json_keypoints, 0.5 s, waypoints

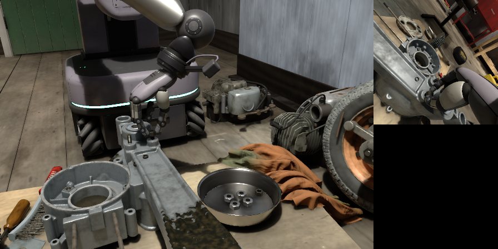R 536 -56 214, 0 0 -100, -3 -100 0, 3, tips 12 28 104, 13 50 106, 5 37 61, -8 34 55. Camera 1096 -178 465, -87 30 -39, 34 94 -4
{"arm": {"points": [536.1, -55.8, 334.4, 536.6, -44.3, 214.4, 535.8, -67.6, 214.5], "thumb": [12.4, 27.5, 104.5], "index": [13.2, 50.1, 105.5], "middle": [5.1, 36.8, 61.5], "ring": [-8.3, 33.8, 54.6]}}

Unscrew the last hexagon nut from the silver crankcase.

{"arm": {"points": [535.5, -57.1, 334.7, 527.4, -51.6, 214.7, 544.1, -62.5, 214.8], "thumb": [13.4, 35.5, 102.5], "index": [14.2, 41.1, 103.6], "middle": [5.2, 36.9, 56.3], "ring": [-8.3, 33.8, 51.1]}}
